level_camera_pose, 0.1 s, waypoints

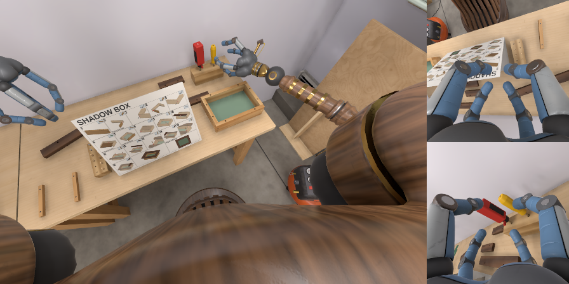R 54 549 736, -76 11 63, -1 98 -19, 86, tips 0 -52 178, 53 0 179, 0 53 179, -52 0 179. L -507 413 286, 29 94 -19, -55 0 -83, 40, tips 0 30 179, 30 0 179, 0 -30 179, -30 0 179. Base. Camera 746, 0 91 42, 100 0 0
R514637434424511563499598481086t500500500i500500500m500500500r500500500 L373603322529594481445500417040t500500500i500500500m500500500r500500500 B500500500

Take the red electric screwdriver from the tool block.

R502636427429497570470592474086 L373603322529594481446500416040r499500500
